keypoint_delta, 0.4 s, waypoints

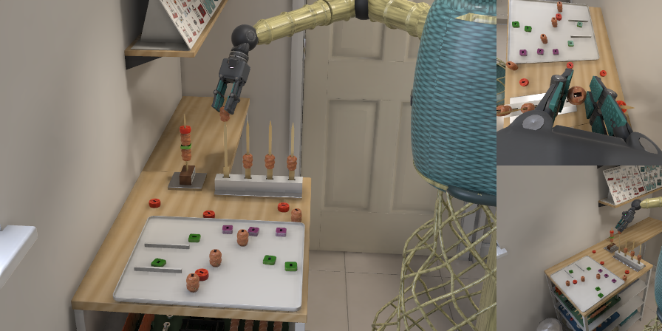R -79 745 2002, -29 79 -55, -89 0 46, 32. Base. Camera 1049, 0 43 90, 100 0 0

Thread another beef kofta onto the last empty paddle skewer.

R499563501492499504510499495 B500500500
